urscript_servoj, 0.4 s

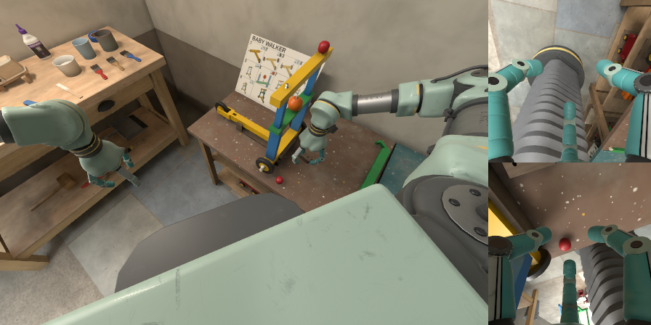R joints 80 71 -111 114 -124 75 47, 358 -384 139, -6 4 -100, -92 39 7, 50, tips 0 -33 146, 29 16 147, -28 16 147. L joints 105 41 -125 113 112 -74 -111, 453 217 241, 0 0 -100, 94 -33 0, 70, tips 0 43 147, 37 -21 146, -36 -21 147. Torso joints 482. Base. Camera 89 -26 742, 48 -19 -86, -37 -93 0
servoj([1.3887, 1.2361, -1.9445, 1.9815, -2.1627, 1.3129, 0.8277]) # right
rq_move(166) # right
set_thumb([0.000, -0.033, 0.146]) # right
set_index([0.029, 0.016, 0.147]) # right
set_middle([-0.028, 0.016, 0.147]) # right
servoj([1.8309, 0.7117, -2.1807, 1.9637, 1.9489, -1.2840, -1.9366]) # left
rq_move(130) # left
set_thumb([0.000, 0.043, 0.147]) # left
set_index([0.037, -0.021, 0.146]) # left
set_middle([-0.036, -0.021, 0.147]) # left
set_torso([0.482])
set_base([0.000, 0.000, 0.0000])

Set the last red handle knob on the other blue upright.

servoj([1.2293, 1.0143, -1.9803, 2.0390, -2.4495, 1.2429, 1.2105]) # right
rq_move(167) # right
servoj([1.8340, 0.7123, -2.1806, 1.9664, 1.9507, -1.2854, -1.9351]) # left
rq_move(129) # left
set_thumb([0.000, 0.044, 0.147]) # left
set_middle([-0.037, -0.021, 0.147]) # left
set_torso([0.481])
set_base([0.000, 0.000, -0.0001])
